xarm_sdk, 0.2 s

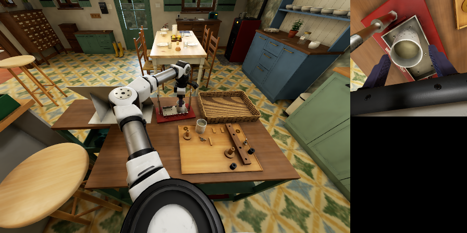R 851 -68 113, 0 0 -100, -99 14 0, 69. Base. Camera 250 -4 608, 68 -3 -73, -4 -100 0
arm.set_servo_cartesian([851.0, -68.1, 113.0, -179.8, -0.1, -97.8])
arm.set_gripper_position(536)
base.move(0.0, 0.0, 0.0)

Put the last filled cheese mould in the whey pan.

arm.set_servo_cartesian([809.4, -66.2, 147.1, -179.9, -0.1, -97.8])
arm.set_gripper_position(574)
base.move(-0.1, 0.0, 0.0)
